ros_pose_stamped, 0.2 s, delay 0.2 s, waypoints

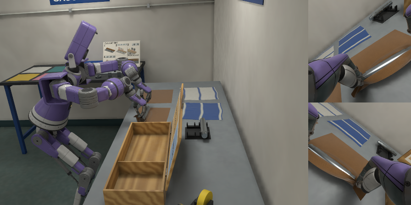R 524 -112 922, -15 1 -99, 99 0 -15, 0, tips 15 44 122, 16 57 125, 3 51 124, -13 48 122. L 531 90 923, -13 0 -99, -99 -1 13, 0, tips 13 -41 125, 21 -50 125, 5 -50 126, -12 -47 122. Base. Camera 832 -1695 1628, -12 92 -37, 99 11 -6
right_pose: {position: {x: 0.5243, y: -0.1123, z: 0.9222}, orientation: {x: -0.706, y: -0.705, z: 0.050, w: 0.055}}
right_gripper: {position: 0.0000}
right_thumb: {thumb_x: 0.0149, thumb_y: 0.0443, thumb_z: 0.1219}
right_index: {index_x: 0.0164, index_y: 0.0567, index_z: 0.1255}
right_middle: {middle_x: 0.0032, middle_y: 0.0510, middle_z: 0.1241}
right_ring: {ring_x: -0.0126, ring_y: 0.0485, ring_z: 0.1215}
left_pose: {position: {x: 0.5309, y: 0.0904, z: 0.9234}, orientation: {x: 0.707, y: -0.704, z: -0.049, w: 0.046}}
left_gripper: {position: 0.0000}
left_thumb: {thumb_x: 0.0132, thumb_y: -0.0412, thumb_z: 0.1250}
left_index: {index_x: 0.0213, index_y: -0.0496, index_z: 0.1254}
left_middle: {middle_x: 0.0049, middle_y: -0.0503, middle_z: 0.1260}
left_ring: {ring_x: -0.0125, ring_y: -0.0475, ring_z: 0.1219}
base: {forward: 0.0000, left: 0.0000, turn_left: 0.000}

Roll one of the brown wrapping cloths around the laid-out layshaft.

right_pose: {position: {x: 0.5416, y: -0.1125, z: 0.9228}, orientation: {x: -0.703, y: -0.701, z: 0.081, w: 0.082}}
right_thumb: {thumb_x: 0.0186, thumb_y: 0.0673, thumb_z: 0.1099}
right_index: {index_x: 0.0196, index_y: 0.0380, index_z: 0.1172}
right_middle: {middle_x: 0.0043, middle_y: 0.0447, middle_z: 0.1210}
right_ring: {ring_x: -0.0126, ring_y: 0.0493, ring_z: 0.1215}
left_pose: {position: {x: 0.5493, y: 0.0903, z: 0.9231}, orientation: {x: 0.704, y: -0.701, z: -0.077, w: 0.076}}
left_thumb: {thumb_x: 0.0189, thumb_y: -0.0754, thumb_z: 0.1080}
left_index: {index_x: 0.0188, index_y: -0.0292, index_z: 0.1156}
left_middle: {middle_x: 0.0050, middle_y: -0.0400, middle_z: 0.1205}
left_ring: {ring_x: -0.0125, ring_y: -0.0474, ring_z: 0.1219}
base: {forward: 0.0004, left: 0.0000, turn_left: 0.000}
